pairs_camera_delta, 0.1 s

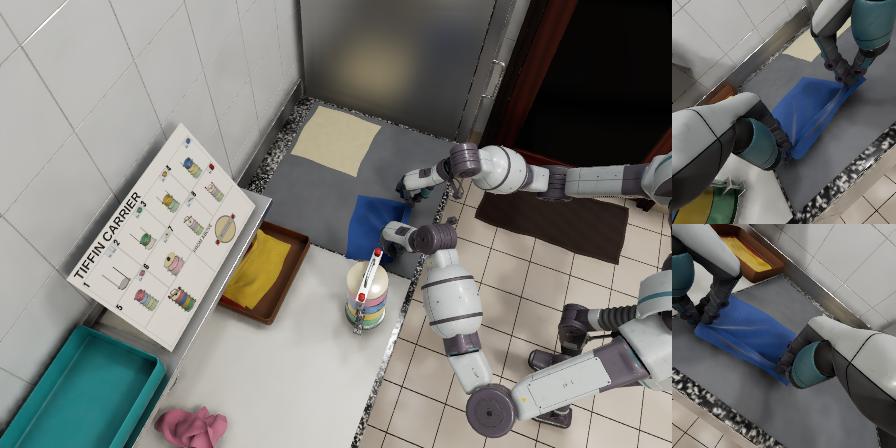R 252 -73 1740, 0 52 86, -97 -20 12, 0, tips 16 61 150, 31 63 154, 6 77 153. L 185 79 1663, -1 51 86, 80 51 -30, 0, tips 20 -48 153, 29 -64 155, 5 -62 155. Base. Camera 1519, 0 -51 -86

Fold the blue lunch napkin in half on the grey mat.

R: position x=+0 y=+0 z=-1 rotation rx=+0.0 ry=+0.2 rz=+0.2 thumb thumb_x=+7 thumb_y=+14 thumb_z=-6 index index_x=-2 index_y=-13 index_z=-6 middle middle_x=+0 middle_y=-2 middle_z=-1 | L: position x=+0 y=-3 z=-5 rotation rx=-0.1 ry=+0.1 rz=+0.0 thumb thumb_x=+5 thumb_y=-25 thumb_z=-9 index index_x=+0 index_y=+17 index_z=-7 middle middle_x=+1 middle_y=+8 middle_z=-4 | base forward=+0 left=+0 turn_left=+0.0
